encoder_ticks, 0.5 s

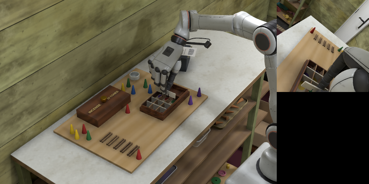R joints 10 15 95 13 97 -143, 568 62 78, 4 9 -100, -3 100 9, 0, tips 21 56 176, 23 75 178, 9 64 90, -14 61 79, -32 59 72. Torso joints 304. Camera -393 1241 1182, 55 -59 -59, -74 -68 -2
2163,2220,3125,2191,3153,420,0,21,56,176,23,75,178,9,64,90,-14,61,79,-32,59,72,304

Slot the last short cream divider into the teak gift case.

2166,2198,3173,2228,3098,416,0,23,70,172,26,61,173,9,64,90,-14,62,79,-31,59,72,304
